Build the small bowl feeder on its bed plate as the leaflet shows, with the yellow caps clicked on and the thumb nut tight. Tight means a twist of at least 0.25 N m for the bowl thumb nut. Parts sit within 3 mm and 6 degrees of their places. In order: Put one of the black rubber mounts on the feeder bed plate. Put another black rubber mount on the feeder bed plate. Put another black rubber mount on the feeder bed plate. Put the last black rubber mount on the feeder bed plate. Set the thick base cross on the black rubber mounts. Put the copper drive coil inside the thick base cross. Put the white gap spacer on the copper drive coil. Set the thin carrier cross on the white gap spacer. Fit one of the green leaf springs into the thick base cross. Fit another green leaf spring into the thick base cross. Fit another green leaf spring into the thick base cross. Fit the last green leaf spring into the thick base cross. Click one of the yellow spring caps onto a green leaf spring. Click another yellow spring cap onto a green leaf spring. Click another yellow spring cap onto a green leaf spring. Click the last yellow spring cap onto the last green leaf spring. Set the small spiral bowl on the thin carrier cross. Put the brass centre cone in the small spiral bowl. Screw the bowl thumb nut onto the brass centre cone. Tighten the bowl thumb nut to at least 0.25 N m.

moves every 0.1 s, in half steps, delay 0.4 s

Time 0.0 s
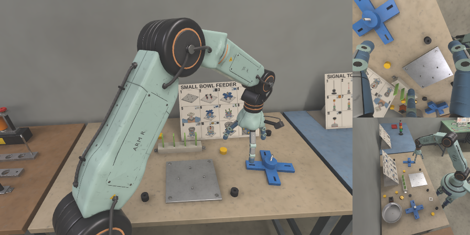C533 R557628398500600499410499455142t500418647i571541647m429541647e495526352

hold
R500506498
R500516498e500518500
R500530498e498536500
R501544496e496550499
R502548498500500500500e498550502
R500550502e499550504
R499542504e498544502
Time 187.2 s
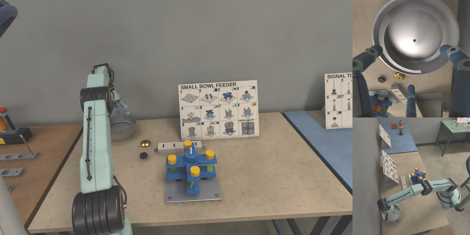C533 R408652493514598487570500571117t500433647i558533647m442533647e422587416

R500516498502496500500
R501532496502492500500
R501542496500494500500
R500548500
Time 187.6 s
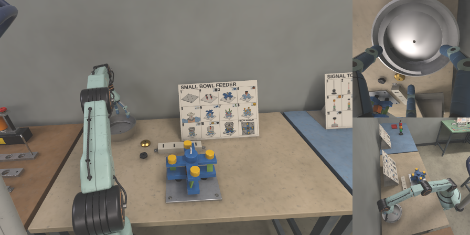C533 R408652493513598487571500571117t500433647i558533647m442533647e422588417

R500552500
R500550500
R500544500
R500536500
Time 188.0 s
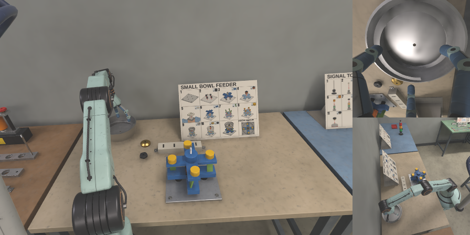C533 R408660492514598488568500573117t500433647i558533647m442533647e422586416

R500522500
R500508500
hold
hold
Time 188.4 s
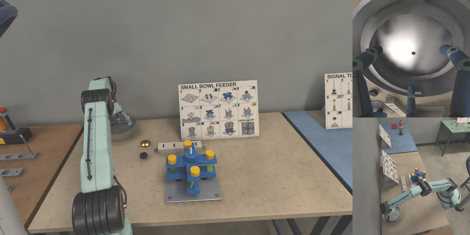C533 R408670492514598487568500573117t500433647i558533647m442533647e422589418

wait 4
Rt500489500i510506500m490506500
hold
Rm491506499
R500500498t500495499m491505498
Rt500494498i506504497m490506496
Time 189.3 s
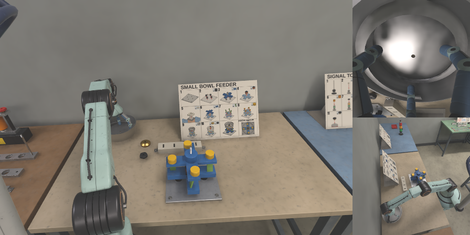C533 R408672492514598488568500573118t500433647i558533647m442533647e422590418

Rt500493498i507504497m489506496
Rt500492497m489507495
Rt500491497i509505497m487507495
Rt500490496i510506496m486508494
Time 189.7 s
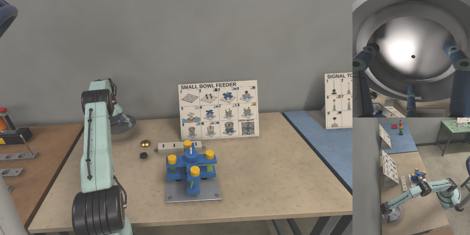C533 R408672492514598488568500573129t500427648i563536649m438536649e422590418

Rt500489496i511506495m485509493
Rt500487496i511507495
Rt500486495i512507494m484510492
R500500500i513508494m482511491
Ri514508494
Rt500486496i515509494m480512491
Ri516510493m480513490
Ri517510492m479514489
Ri518510492m478514489
Ri519511491m477515488
Rt500486495i520511491m476515487
Ri521511490m475516486
Rt500485494m474516486
Rt500484494i522512489m473516485
Ri523512488m473517484
Ri524512488m472517484
Rt500483494i524512487m471518483
Ri525513487m470518482
Ri526513486m469518481
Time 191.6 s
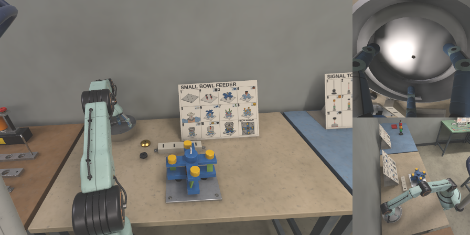C533 R408672492513598487568500573129t500428648i563537648m437537649e422590418

Rt500482493
Ri527514485m468519480
Ri528514484m467519479
hold
Ri529514483m466520478
Ri530514482m465520477
Rt500481493i531515482m464520476
Rm463520475
Ri532515481
Ri533515480m462521474
Ri533516480
Ri534516479
Rm462520474
Ri535516478
Ri536517478m461520474
Rt500480493i536517477m461520473
Ri537517476
hold
Ri537517475m460520473
Ri538517475
Rt500480492i538518474
Rm460519473
Rt500479492i538517474
hold
Rm459519473
hold
Ri539517474m460518472
R500492500t500479493m461517472
R500476500m462516473
R500462500
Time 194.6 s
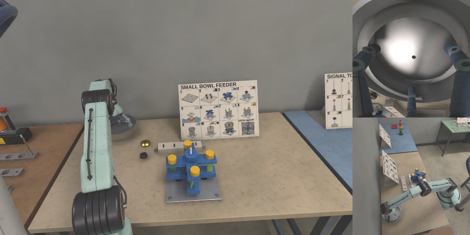C533 R408672492513598487568501573129t500429647i564538648m437538649e422590418

R500458500
R500470500m461516475
R500484500i540517473
hold
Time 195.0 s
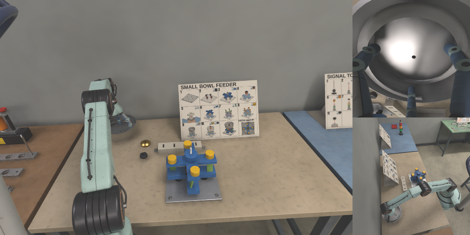C533 R408670492514598487568500573129t500429648i564538648m437538649e422589418

hold
Rm460516474
Rt500479492 B499500500
B498499500
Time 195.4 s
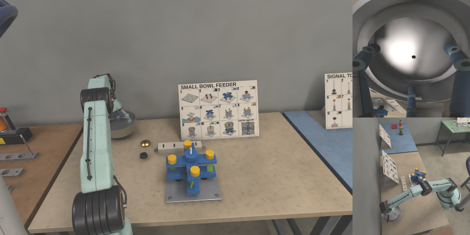C533 R408665492514598488568500573129t500428648i564537648m438537649e422588417

R500496498 B497499500
Rm459516474 B496499500
B494499500
B493498500
Rm458517473 B492497500
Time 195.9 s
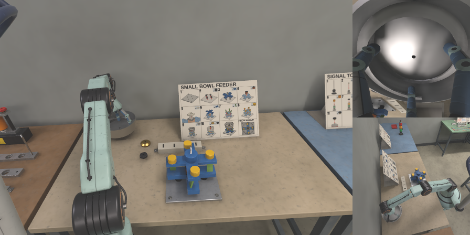C533 R409665492514598488568500573129t500428648i564537648m438537649e422588417

B491497500
B490498500
B490498500
B490497500
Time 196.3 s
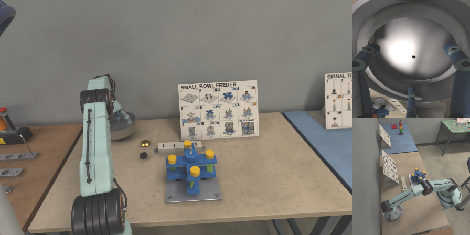C533 R409665489514598488568500573129t500428648i564537648m438537649e423588414

B491497500
B491497500
B491498500
Rt500478491m458516472 B492498500
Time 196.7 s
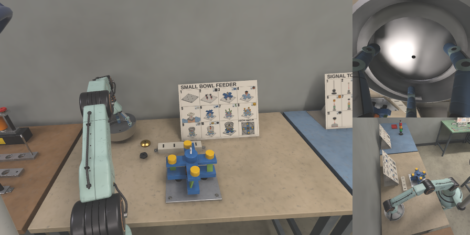C533 R411665485514598488568500573129t500428648i564537648m437537649e424588410

B494498500
B495499500
B497499500
Rt500479492 B498499500
